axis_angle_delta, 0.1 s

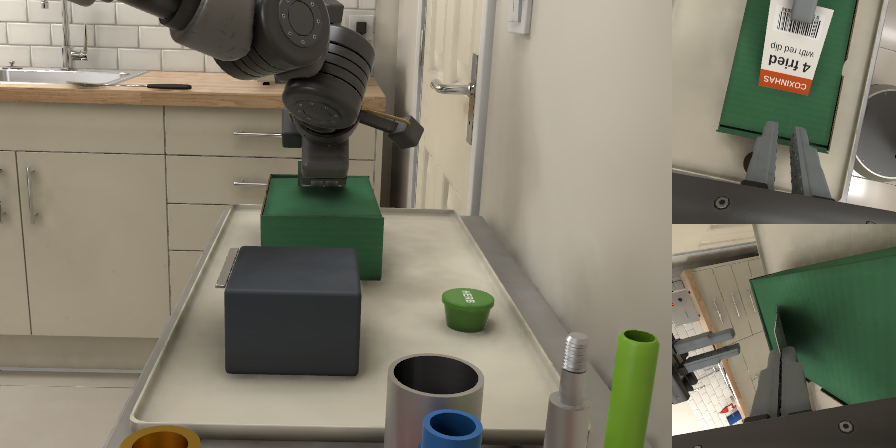R 639 38 972, -13 83 -54, 9 -54 -84, 0. L 615 160 988, 8 -40 -91, -99 -15 -3, 13. Base. Camera 754 -841 1147, -11 96 -27, 99 12 3

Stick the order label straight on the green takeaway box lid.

right position: 0.1 -0.7 -1.8; rotation: -0.21 -0.08 -0.97 0.2; gripper: 0.1
left position: 0.0 0.0 0.0
base: 0.0 0.0 0.0
